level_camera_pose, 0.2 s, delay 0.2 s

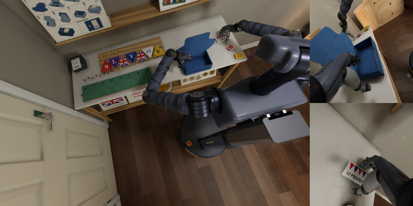R 501 1019 933, 0 100 -1, -32 1 95, 80, tips 15 -1 124, 21 94 125, 4 94 125, -13 95 121, -28 96 107. L 136 950 635, 6 100 4, -86 7 -51, 80, tips 15 0 125, 21 -94 126, 4 -95 125, -13 -94 122, -27 -95 107. Base. Camera 1806, -10 94 32, 99 10 0
R625755483500600499468501595080t500500500i500500500m500500500r500500500l500500500 L534738409506600504414507449080t500500500i500500500m500500500r500500500l500500500 B500500500

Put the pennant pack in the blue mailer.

R625760486500600500468500595080 L534737409t499499499i500499500l500499500
